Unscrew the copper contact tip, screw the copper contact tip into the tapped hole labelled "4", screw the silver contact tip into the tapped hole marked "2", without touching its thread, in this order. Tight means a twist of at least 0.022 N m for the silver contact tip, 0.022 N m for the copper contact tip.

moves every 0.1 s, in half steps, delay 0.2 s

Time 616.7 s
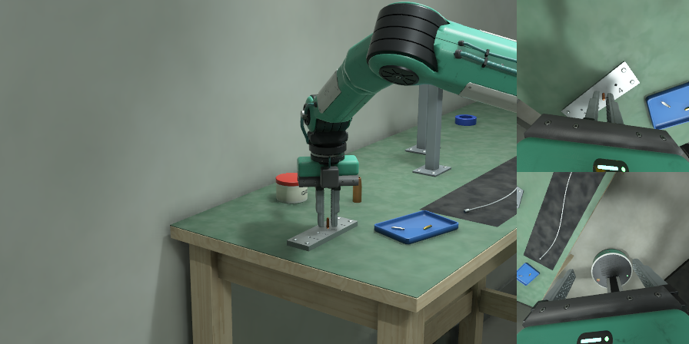C517 R688578677500600500599500511110e776537648 L528648633500600500600500501014e550550553

L503498496499590498500e493524495
L502498499500600500500
L504498498500602500500
L503496496502602499500
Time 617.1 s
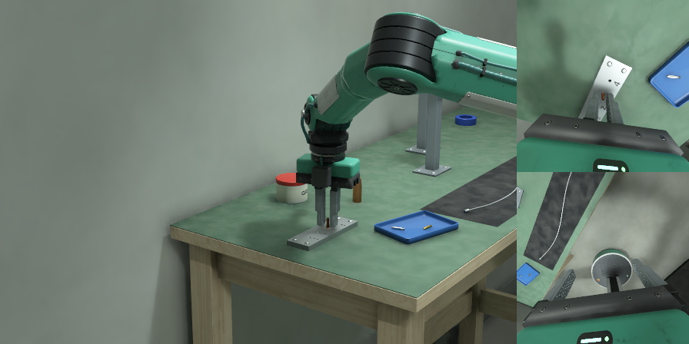C517 R688578677500600500599500511110e776537648 L528648633500600499586500449014e549553551

L500496496499604498500e495522496
L501496497500602500500
L504496498500602500500
L504496498499604498500e497514499
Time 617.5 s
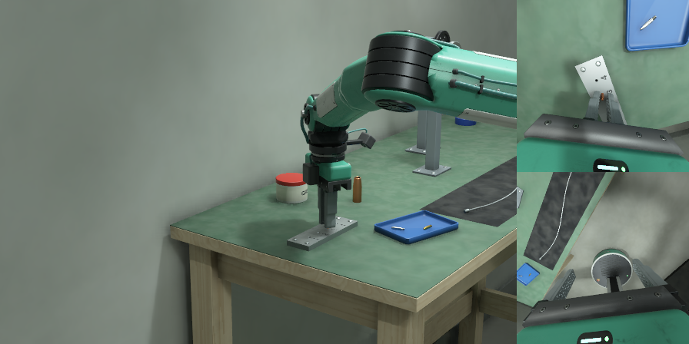C517 R688578677500600500599500511110e776538648 L528648633500600500524500403014e547559548

L503498496499604498500
L503498496500602500500
L502498495500602500500
L503496496502602499500e498508501
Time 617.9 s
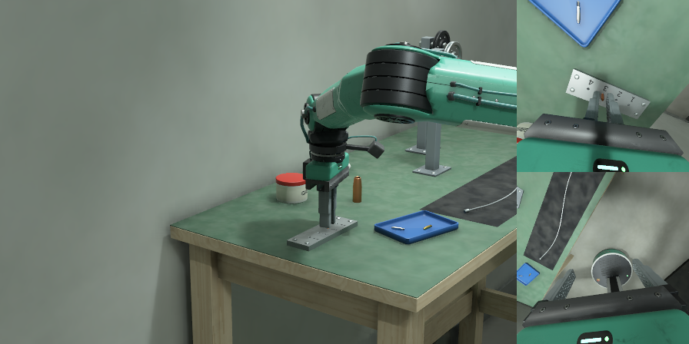C517 R688578677500600500599500511110e776538648 L528648633500600500448500414014e546563547

L503496496502604499500
L502496495500604500500
L502498495500602500500
L503496496500602500500
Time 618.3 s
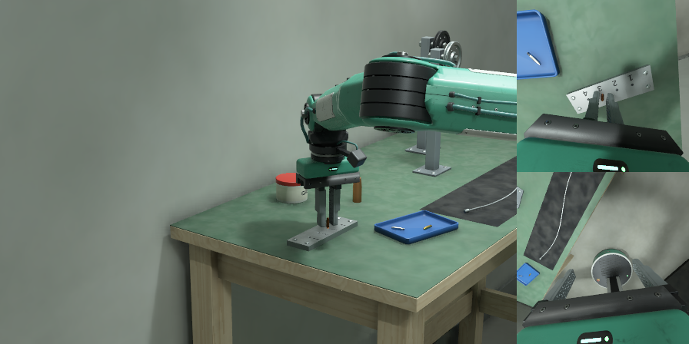C517 R688578677500600500599500511110e776537648 L528648633500600500403500476014e546567545

L503496496500604500500
L503496496500604500500
L503496496500602500500
L502496495500602500500
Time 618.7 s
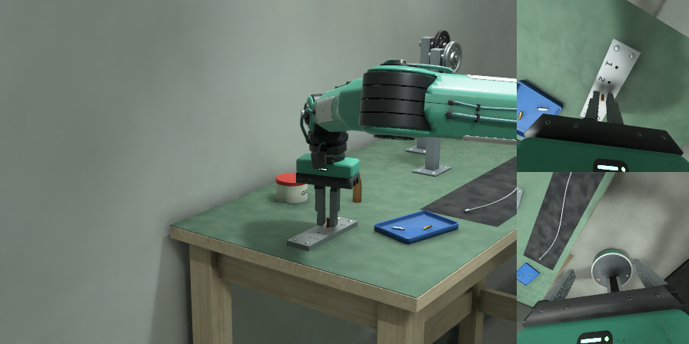C517 R688578677500600500599500511110e776537648 L528648633500600500414500552014e545569545

L503498496500602500500
L503496496500604500500
L503496496500604500500
L503496496502604499500
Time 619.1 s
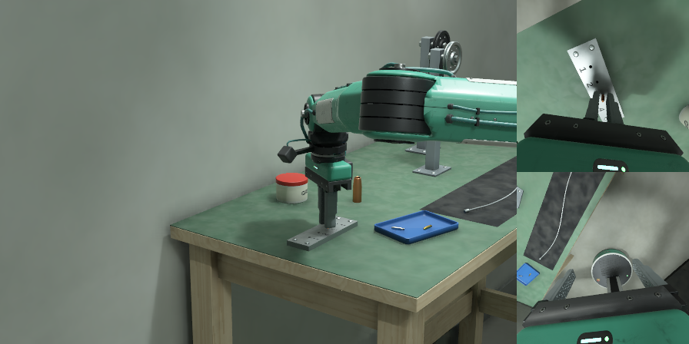C517 R688578677500600500599500511110e776537648 L528648633500600500476500597014e545571544

L503496496502602499500
L503496496500602500500
L502498495500602500500
L503496496500598500500
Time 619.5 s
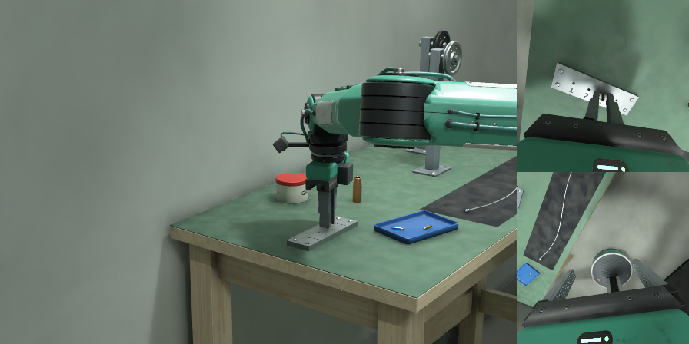C517 R688578677500600500599500511110e776537648 L528648633500600500552500586014e545572544

L503496496500574500500
L503496496500546500500
L502498495500522500500
hold
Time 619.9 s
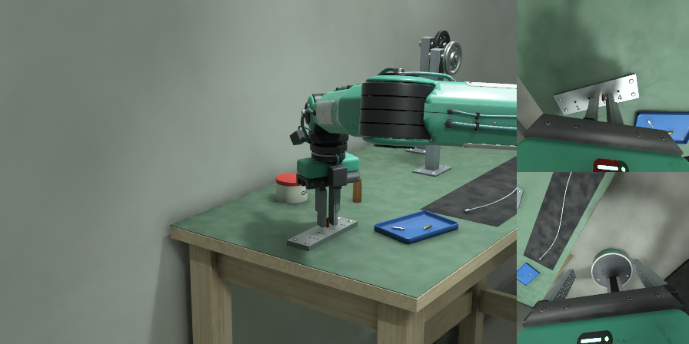C517 R688578677500600500599500511110e776537648 L528648633499600500592501538014e545572544

L503496496
L503496496500498500495
hold
L503496496500500500497
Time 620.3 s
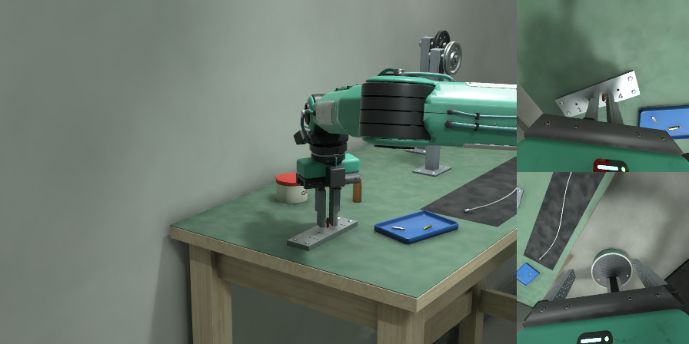C517 R688578677500600500599500511110e776537648 L528648633499600500595501533014e545572544

hold
hold
hold
L502496495500464500497
L502496495500426500500
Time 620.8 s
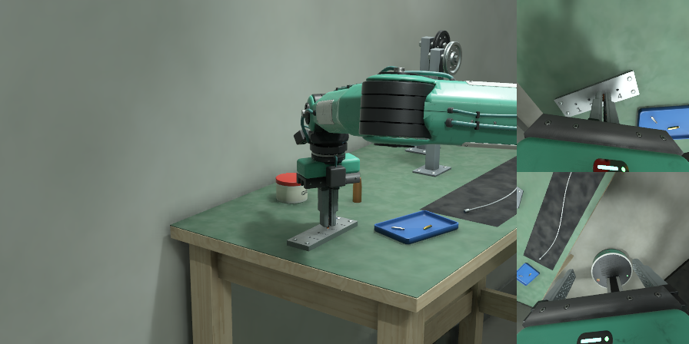C517 R688578677500600500599500511110e776537648 L528648634500600500594500533004e545572544

L502496495501408502500
L502496495499400503504
L502496495498398501500
L502496495498398501500
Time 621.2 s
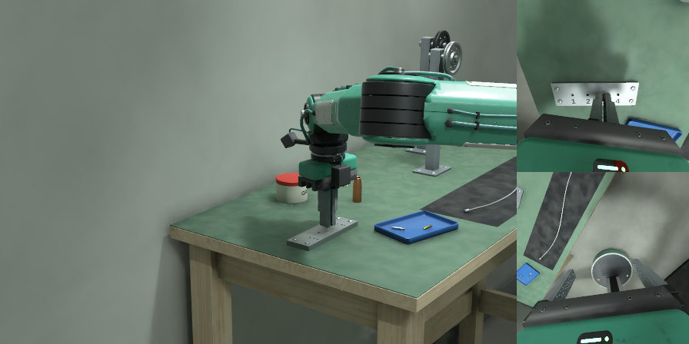C517 R688578677500600500599500511110e776537648 L528648634500600500570500571004e545572544

L502496495499396503500
L502496495499396503500
L502496495501396502500
L502496495501398502500
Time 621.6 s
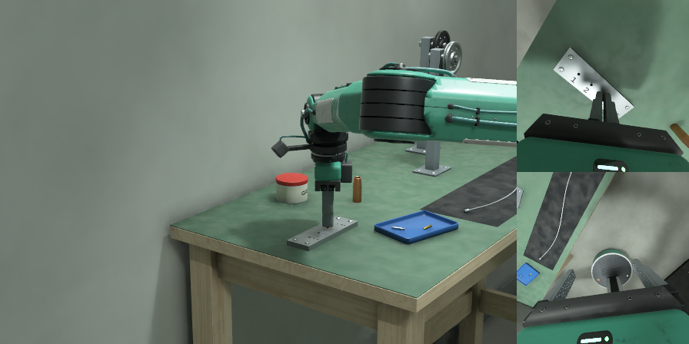C517 R688578677500600500599500511110e776537648 L528648634500600500500500600004e545571544

L502496495498398501500
L502496495498398501500
L502496495498396501500
L501496493500398500500
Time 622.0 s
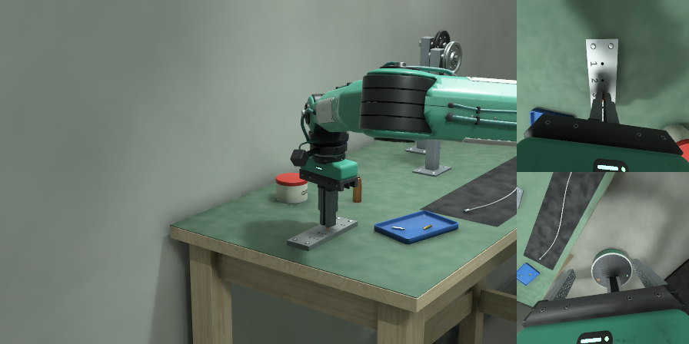C517 R688578677500600500599500511110e776537648 L528648634500600500429500570004e545570544

L501496493501398502500
L502496495499396503500
L502498495498396501500
L502498495498396501500
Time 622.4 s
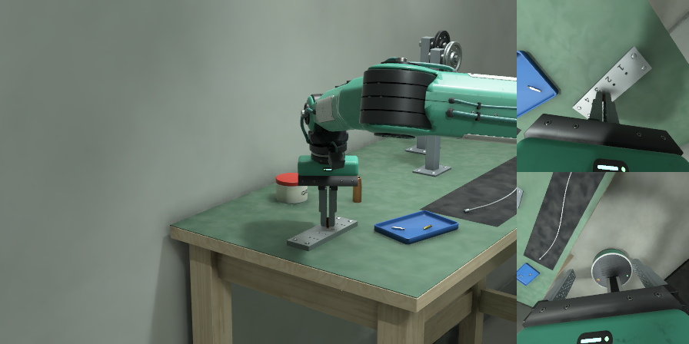C517 R688578677500600500599500511110e776537648 L528648634500600501400500500004e545569544

L502498495500398500500
L501498493500398500500
L501498493498396501500e505476513
L502498495498396501500
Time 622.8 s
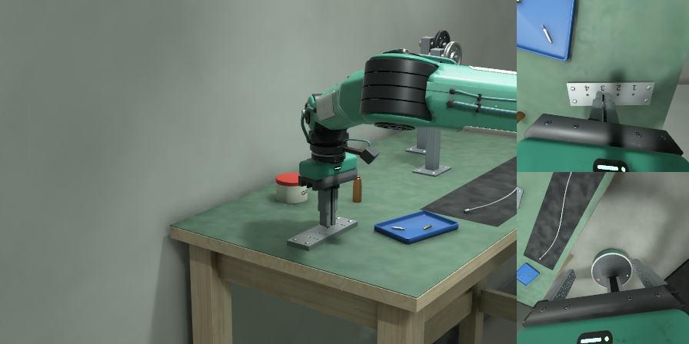C517 R688578677500600500599500511110e776537648 L528648634500600500430500429004e546566546

L502498495498398501500
L502498495498398501500
L502498495499396503500e505474515
L502498495499396503500
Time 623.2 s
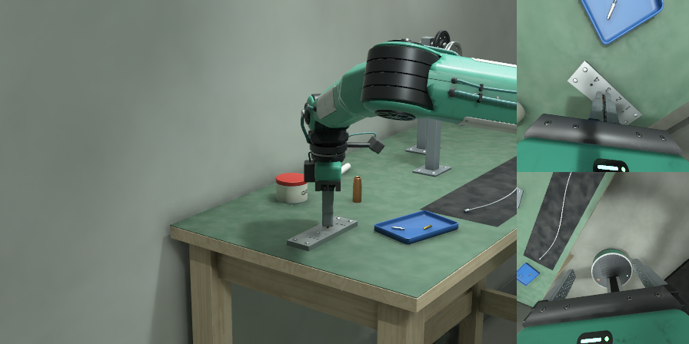C517 R688578677500600500599500511110e776538648 L528648634500600500501500400004e547562547

L502498495500398500500e506474517
L501498493500398500500
L501498493498396501500
L502498495498400501500
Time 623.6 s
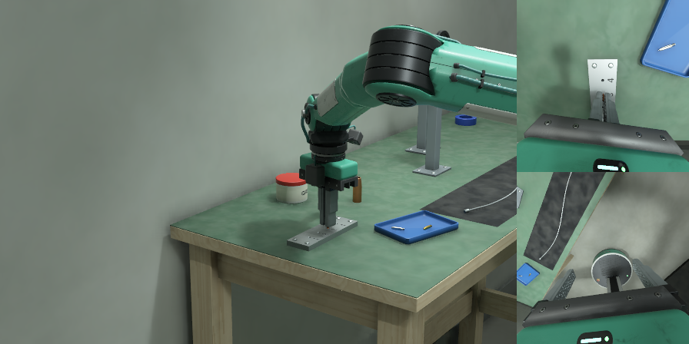C517 R688578677500600500599500511110e776537648 L528648634500600500571500430004e548557549

L502498495498426501500
L502498495498454501500
L502498495498478501500
hold
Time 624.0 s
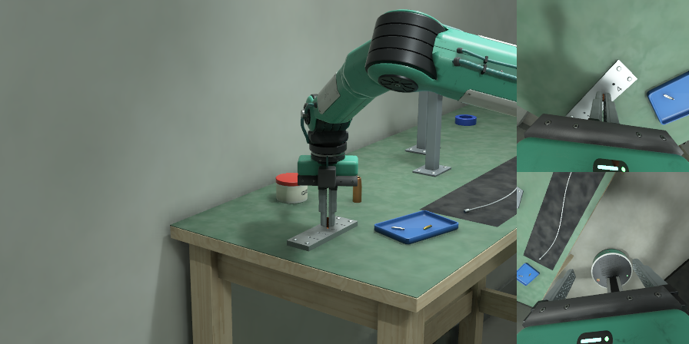C517 R688578677500600500599500511110e776537648 L528648634500600500600500492004e549552552

hold
L501498493498500501510
hold
hold
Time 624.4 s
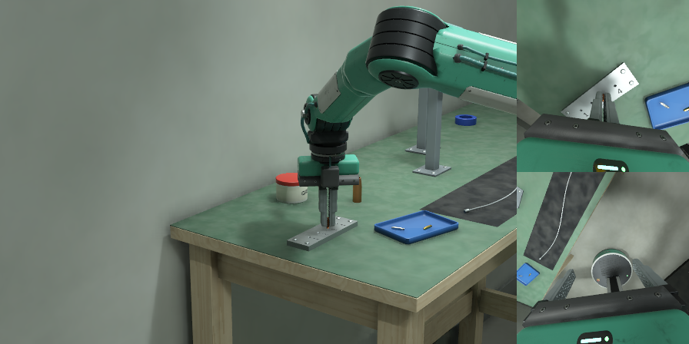C517 R688578677500600500599500511110e776537648 L528648634500600500600500502004e549551552

hold
L502496499500508500500
L502496499500538500500e499506503
L504498498500570500500
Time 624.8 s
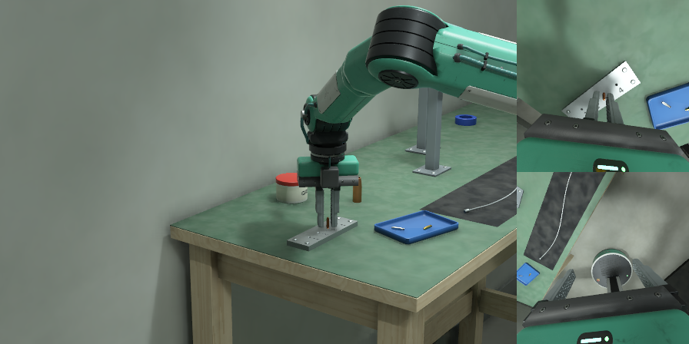C517 R688578677500600500599500511110e776537648 L528648633500600499600500502014e549551552

L504496498502590499500
L501496497502600499500
L501496497500602500500e495522494
L503498496500602500500
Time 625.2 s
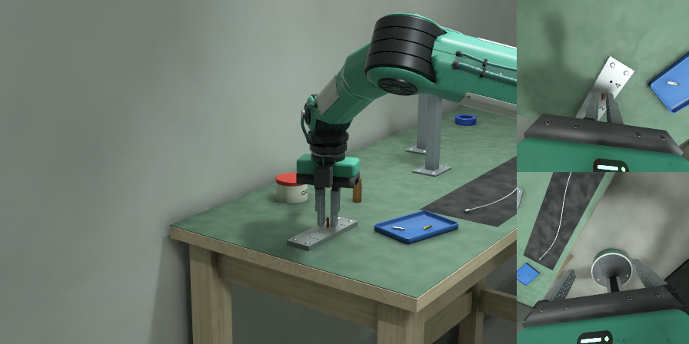C517 R688578677500600500599500511110e776538648 L528648633500600500591500458014e548554550

L504496498500604500500
L503496496500604500500e496518500
L503498496499604498500
L503496496499604498500
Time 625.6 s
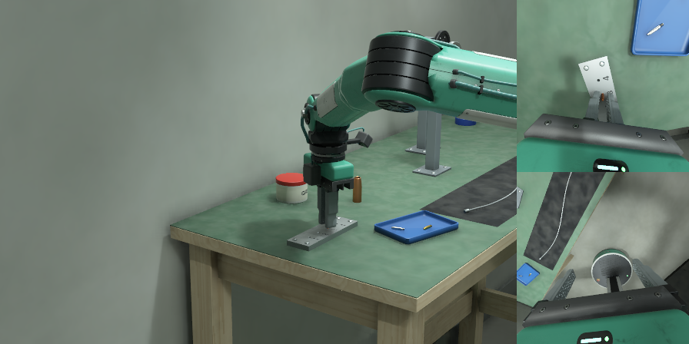C517 R688578677500600500599500511110e776538648 L528648633500600500534500406014e547560548

L503498496500602500500
L503496496502602499500
L502496495500604500500e498510501
L503496496500602500500
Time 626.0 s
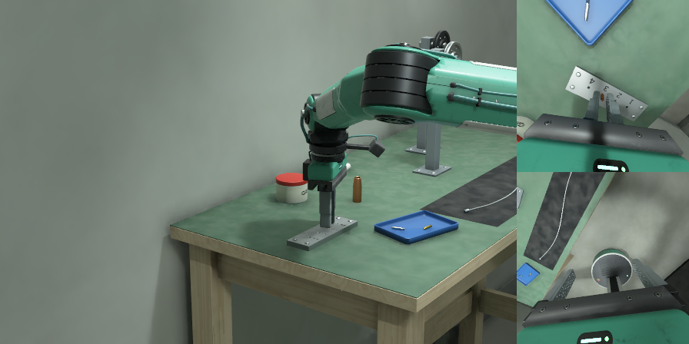C517 R688578677500600500599500511110e776538648 L528648633500600500457500409014e546564546

L503496496500602500500
L503496496500604500500
L503496496499604498500
L502496495500602500500
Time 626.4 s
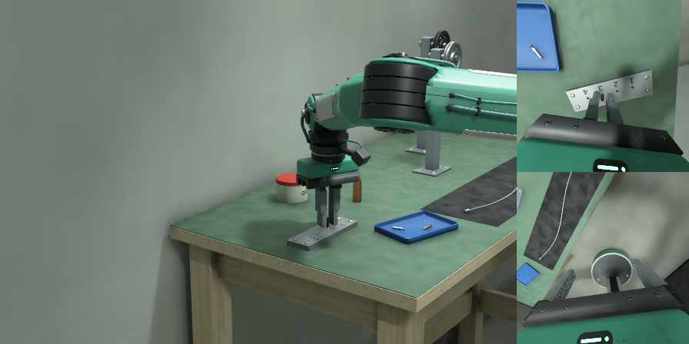C517 R688578677500600500599500511110e776538648 L528648633500600500406500466014e546567545

L502496495500602500500
L503496496500604500500
L503496496500604500500
L503496496502604499500
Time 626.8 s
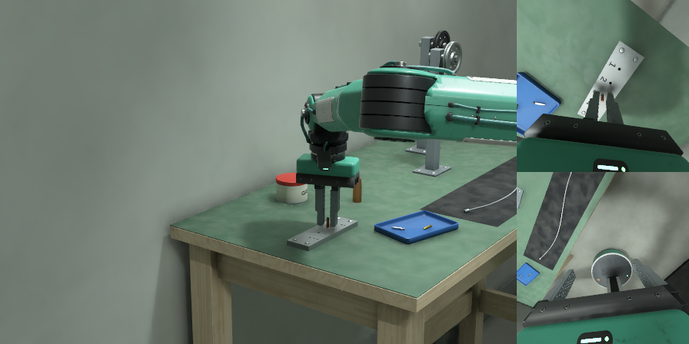C517 R688578677500600500599500511110e776538648 L528648633500600500409500543014e545570544

L503496496500602500500
L503496496500602500500
L503496496500602500500
L502498495500602500500
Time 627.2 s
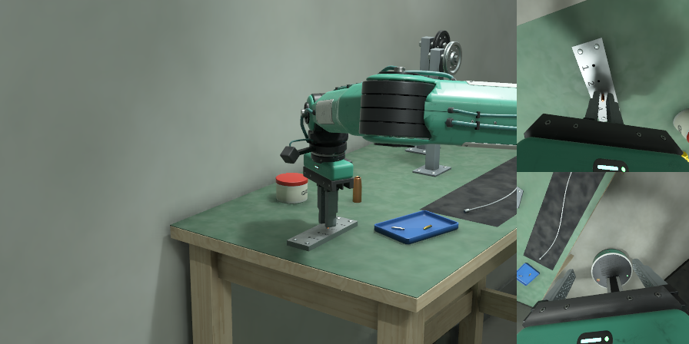C517 R688578677500600500599500511110e776538648 L528648633500600500467500594014e545572544

L502498495499604498500
L503496496499604498500
L503494496502602499500
L503496496502598499500
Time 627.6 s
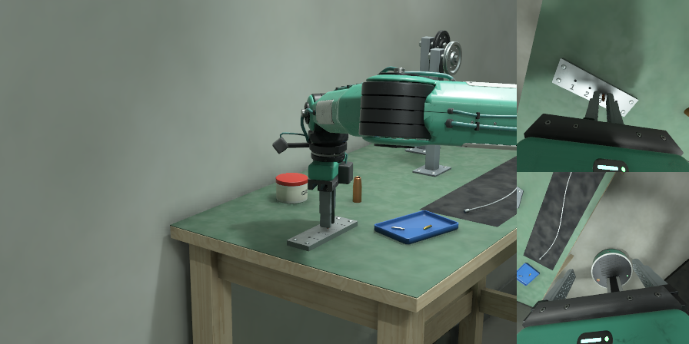C517 R688578677500600500599500511110e776538648 L528648633500600499543501590014e545572544

L503498496500574500500
L503496496500546500500
L503496496500522500500
hold
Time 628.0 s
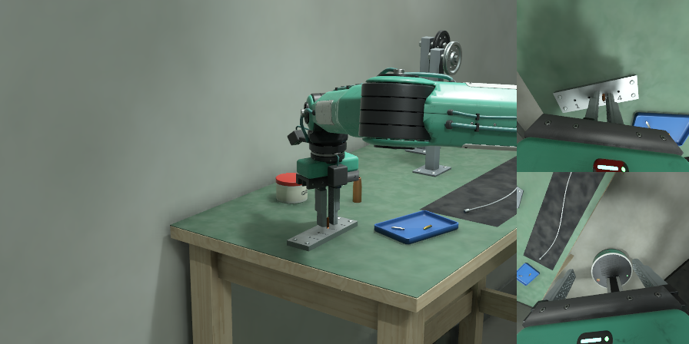C517 R688578677500600500599500511110e776538648 L528648633500600499591500542014e545572544

hold
L503496496502500499495
hold
L503496496500500500497
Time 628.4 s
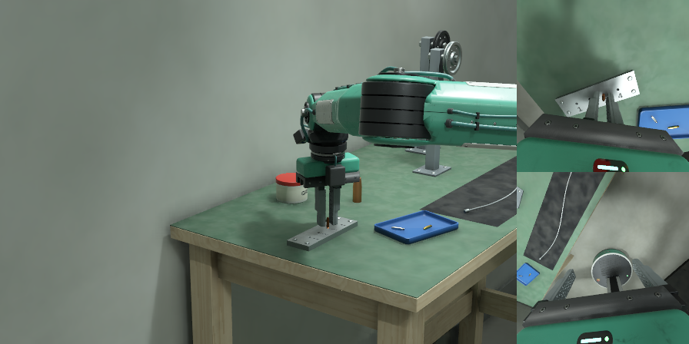C517 R688578677500600500599500511110e776538648 L528648633500600499595500533014e545572544

L503496496500500500497
hold
hold
hold
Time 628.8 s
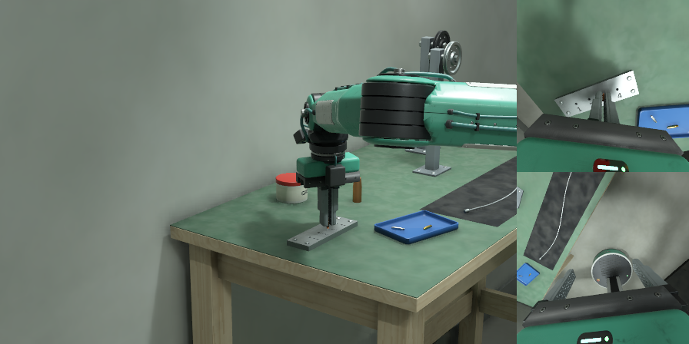C517 R688578677500600500599500511110e776538648 L528648634500600500595500532004e545573544

L502496495501500502497
hold
hold
L502496495498464501504
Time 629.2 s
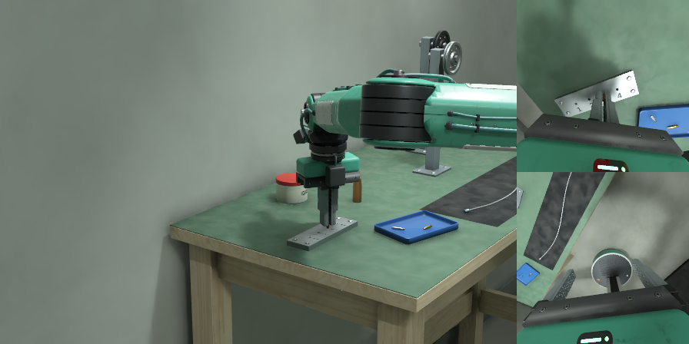C517 R688578677500600500599500511110e776538648 L528648634500600500595500532004e545574543

R504498498 L502496495498426501500
L502496495498408501500
L502496495499400503500
L502496495499396503500
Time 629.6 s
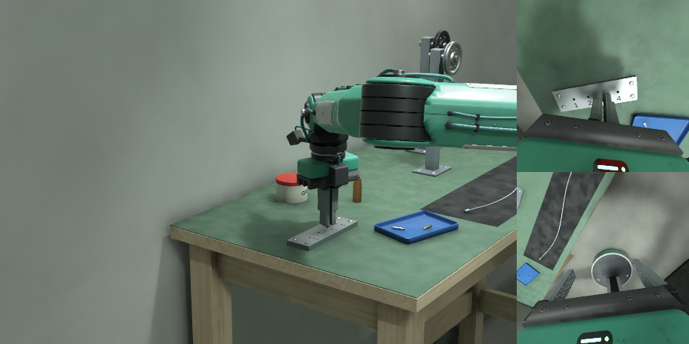C517 R688578677500600500599500511110e776538648 L528648634500600500582500557004e545573544

L502496495500398500500
L502496495500398500500
L502496495499398503500
L502496495499398503500
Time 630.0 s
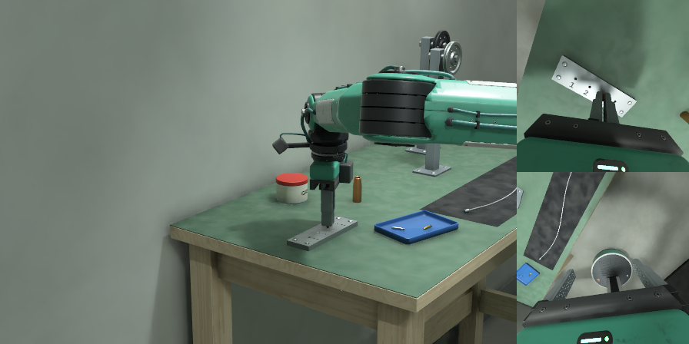C517 R688578677500600500599500511110e776538648 L528648634500600500519500598004e545572544

L502496495500396500500
L502496495500396500500
L502496495498398501500
L502496495498398501500
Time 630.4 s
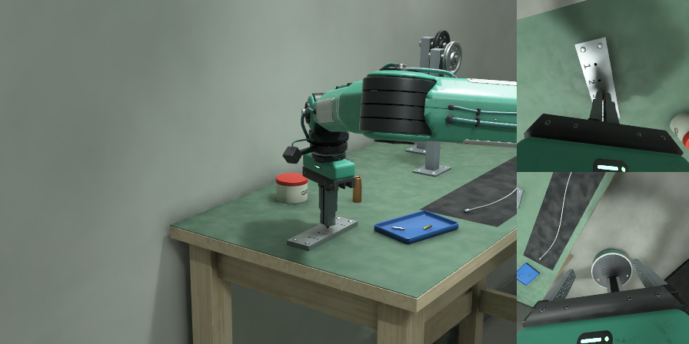C517 R688578677500600500599500511110e776538648 L528648634500600500444500583004e545571544

L502496495498396501500
L502496495499398503500
L502498495501398502500
L502498495500396500500
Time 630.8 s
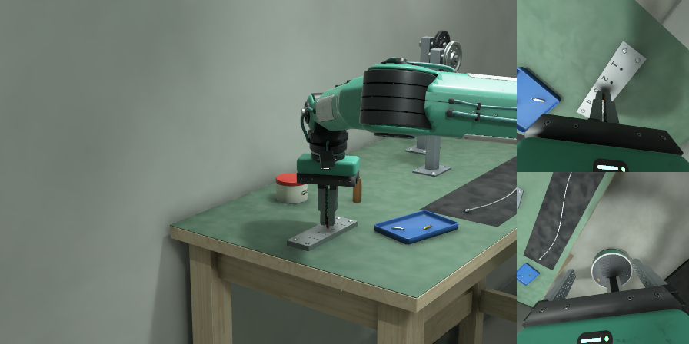C517 R688578677500600500599500511110e776538648 L528648634500600500402500519004e546568545

L502498495500396500500
L502498495498396501500
L502498495498398501500
L502498495498398501500e504478512
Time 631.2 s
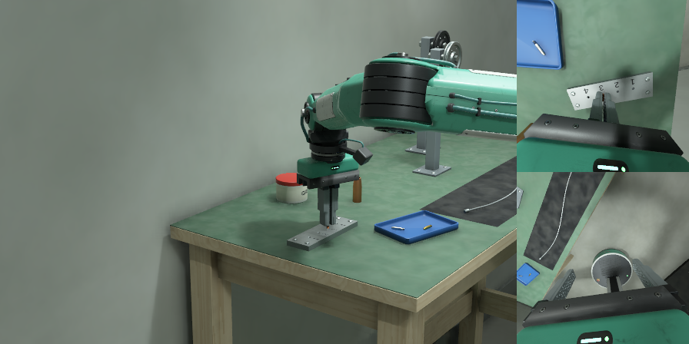C517 R688578677500600500599500511110e776538648 L528648634500600500417500444004e546567545

L502498495501396502500
L502498495501396502500
L502498495498396501500e505476515
L502498495498398501500
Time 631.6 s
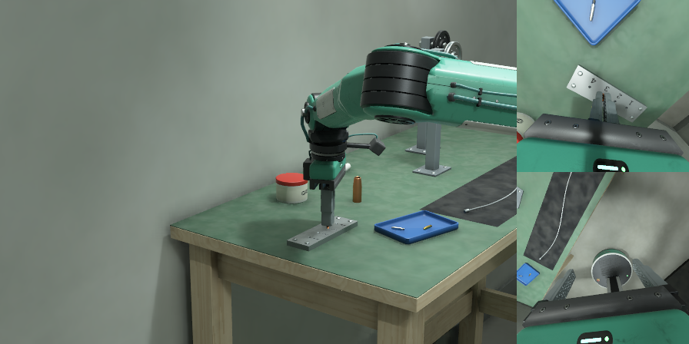C517 R688578677500600500599500511110e776537648 L528648634500600500481500402004e546563546

L502498495498398501500
L502498495500396500500e505476515
L502498495499396503500
L502498495499396503500
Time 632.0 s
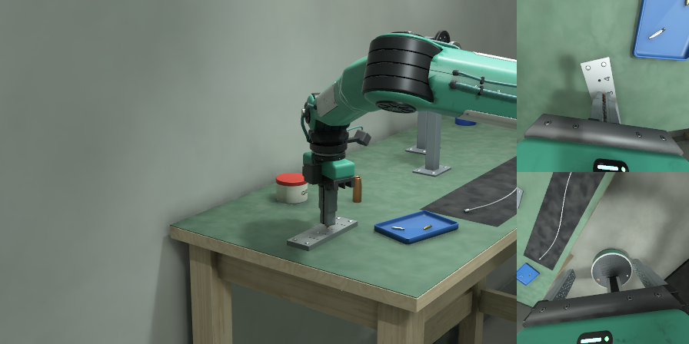C517 R688578677500600500599500511110e776538648 L528648634500600500556500417004e547559548

L501498493498402501500
L501498493498426501500
L502498495498454501500
L502498495498478501500
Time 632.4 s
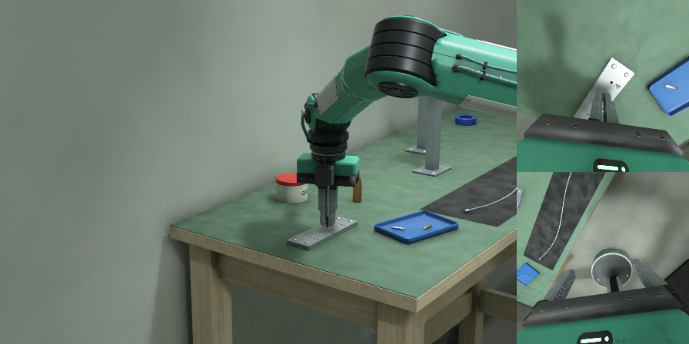C517 R688578677500600500599500511110e776538648 L528648634500600500598500480004e548554550

hold
hold
L503496496500500500500
hold
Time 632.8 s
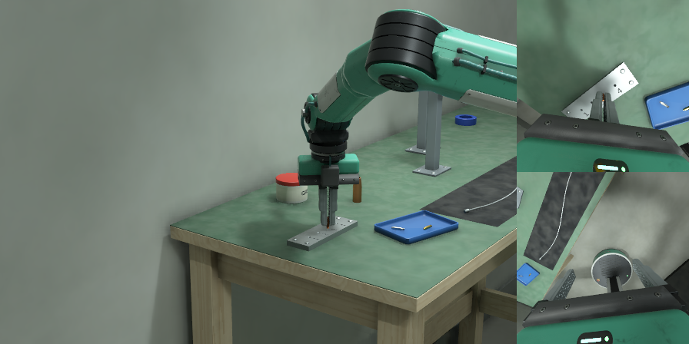C517 R688578677500600500599500511110e776538648 L528648634500600500600500502004e549552551

hold
hold
L503496496500500500500
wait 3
L503496496500500500510
hold
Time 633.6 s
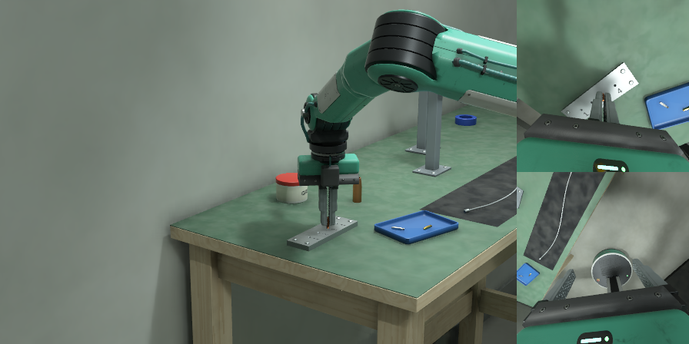C517 R688578677500600500599500511110e776538648 L528648634500600500600500502004e549552551

hold
L501498497498526501500
L500498496498562501500
L502498495500588500500
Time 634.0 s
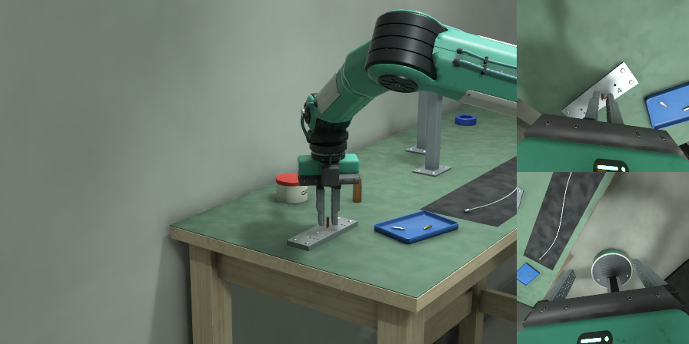C517 R688578677500600500599500511110e776538648 L528648633500600500600500500014e549552551

L503496496502600499500
L503496496500604500500e495522494
L503498496500606500500
L504498498500608500500
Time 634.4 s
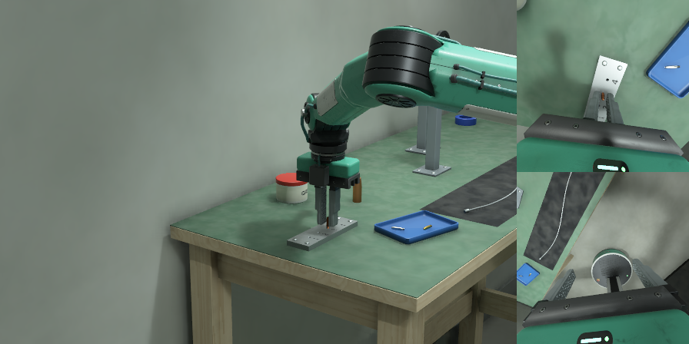C517 R688578677500600500599500511110e776538648 L528648633500600500578500437014e547558549

L501496497499606498500e497516499
L501496497499606498500
L503496496502606499500
L503496496500606500500
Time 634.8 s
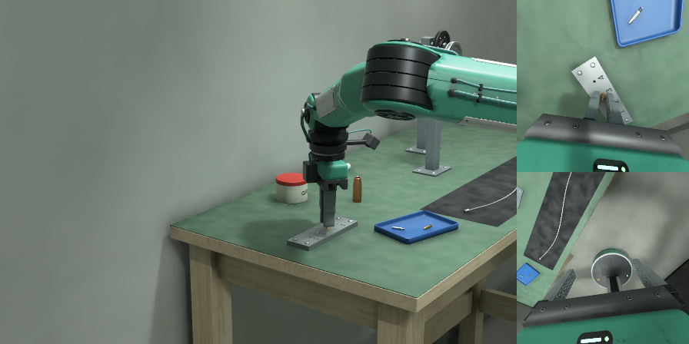C517 R688578677500600500599500511110e776538648 L528648633500600499508499400014e547562547

L503496496500606500500e499506503
L503496496500606500500
L503496496500606500500
L502498495499606498500
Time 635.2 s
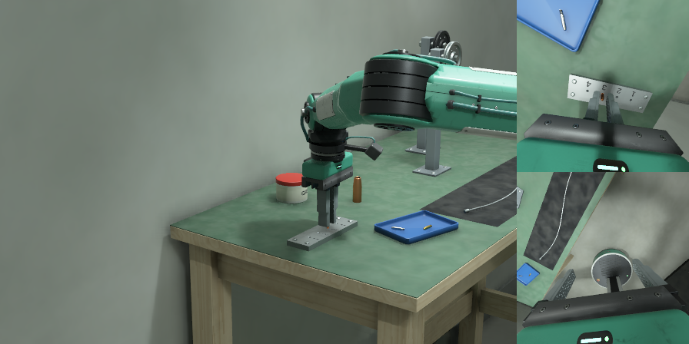C517 R688578677500600500599500511110e776538648 L528648633500600500433500426014e546566546

L502498495499608498500
L503496496500606500500
L503494496500606500500
L503496496500606500500
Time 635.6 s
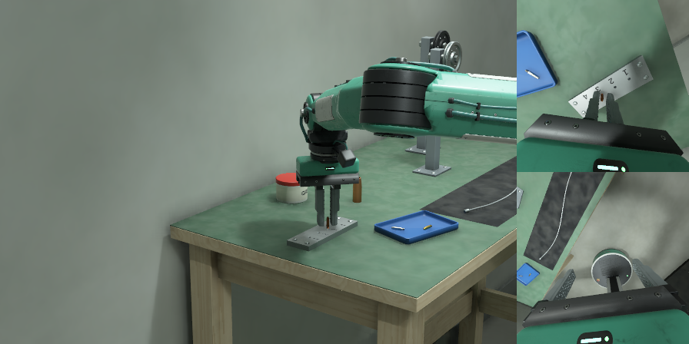C517 R688578677500600500599500511110e776538648 L528648633500600499400500497014e545569545

L503498496502606499500
L504496495502606499500
L502496495500606500500
L502496495500606500500
